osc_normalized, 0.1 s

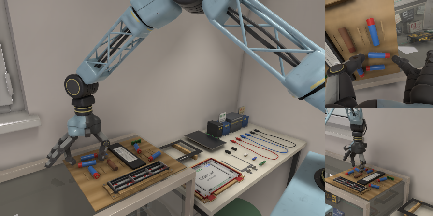R 796 221 35, 1 3 -100, 42 91 3, 76, tips 0 -51 176, 30 124 157, 0 48 178, -30 124 157. Camera 106 544 465, 65 -69 -31, -73 -69 1

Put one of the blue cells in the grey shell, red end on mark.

[0.003, 0.002, -0.018, 0.000, 0.000, 0.000, 0.00, 0.000, 0.000, 0.000, 0.000, 0.000, 0.000, 0.000, 0.000, 0.000, 0.000, 0.000, 0.000]
